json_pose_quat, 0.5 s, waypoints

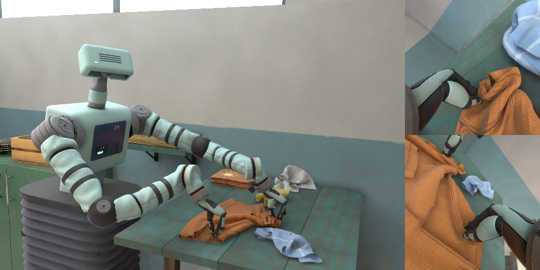R 566 -39 815, 0 0 -100, 100 1 0, 0, tips 13 31 105, 18 42 105, 3 39 105. L 717 170 813, -1 -1 -100, -97 -26 1, 0, tips 12 -30 105, 18 -40 105, 4 -41 106. Base. Camera 985 -1119 1324, -40 90 -16, 91 41 3
{"right": {"position": [0.566, -0.039, 0.815], "rotation": [0.002, 0.705, 0.709, -0.001], "gripper": 0.000, "thumb": [0.013, 0.031, 0.105], "index": [0.018, 0.042, 0.105], "middle": [0.003, 0.039, 0.105]}, "left": {"position": [0.717, 0.170, 0.813], "rotation": [0.005, 0.793, -0.610, 0.000], "gripper": 0.000, "thumb": [0.012, -0.030, 0.105], "index": [0.018, -0.040, 0.105], "middle": [0.004, -0.041, 0.106]}, "base": [0.000, 0.000, 0.000]}

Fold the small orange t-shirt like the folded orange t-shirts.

{"right": {"position": [0.581, -0.051, 0.836], "rotation": [0.001, 0.703, 0.711, 0.000], "thumb": [0.019, 0.073, 0.080], "index": [0.015, 0.015, 0.089], "middle": [0.005, 0.027, 0.097]}, "left": {"position": [0.720, 0.178, 0.826], "rotation": [-0.014, 0.803, -0.596, 0.013], "thumb": [0.018, -0.069, 0.081], "index": [0.014, -0.015, 0.089], "middle": [0.005, -0.026, 0.096]}}
